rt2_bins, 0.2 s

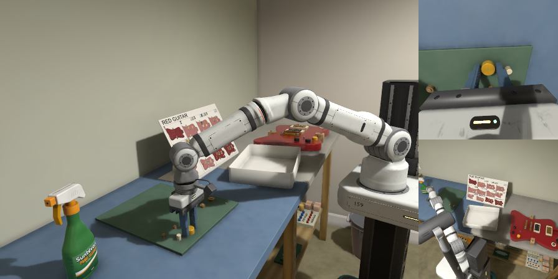R 680 -365 27, 0 0 -100, 98 20 0, 32. Base. Camera 1174 203 501, -70 -66 -26, -68 74 -5

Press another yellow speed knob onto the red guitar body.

0 128 128 128 128 128 128 214 128 128 128
